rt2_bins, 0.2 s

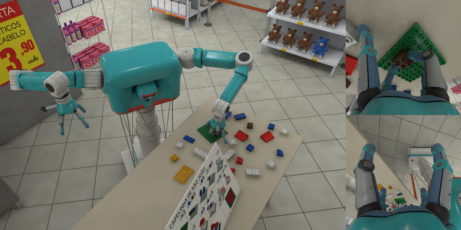R 326 -394 326, 0 1 -100, -70 71 0, 126, tips 0 -73 123, 72 0 123, 0 72 123, -72 0 123. L 400 299 22, -7 -1 -100, 22 -98 -1, 25, tips 0 18 121, 81 0 120, 0 -20 122, -75 0 122. Base. Camera 1241 -260 1137, -67 24 -70, 37 93 -3

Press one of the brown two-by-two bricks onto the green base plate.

0 128 128 128 128 128 128 0 128 128 128 128 128 128 128 128 128 128 128 128 128 129 128 129 129 128 236 128 127 127 128 128 128 128 127 129 128 128 128 128 128 128
